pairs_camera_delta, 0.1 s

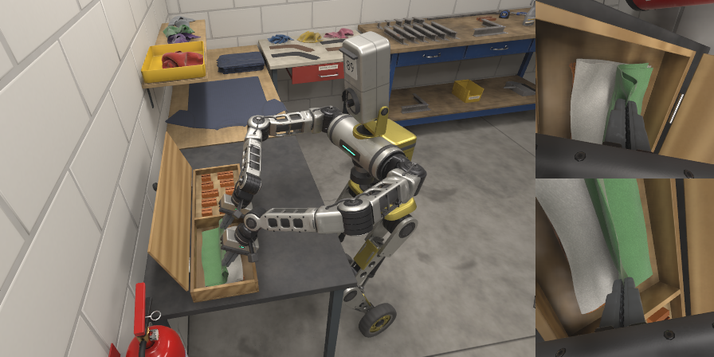R -159 170 1256, -48 73 48, -86 -31 -40, 2. L -135 272 1123, -49 73 48, -86 -31 -40, 2. Base. Camera 1793, -5 -78 -62

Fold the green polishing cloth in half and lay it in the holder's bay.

R: position x=+12 y=+7 z=+8 rotation rx=+0.2 ry=+0.6 rz=-0.8 grip=-2 | L: position x=+12 y=+7 z=+7 rotation rx=+0.1 ry=+0.6 rz=-0.5 grip=+1 | base forward=+0 left=+0 turn_left=+0.0
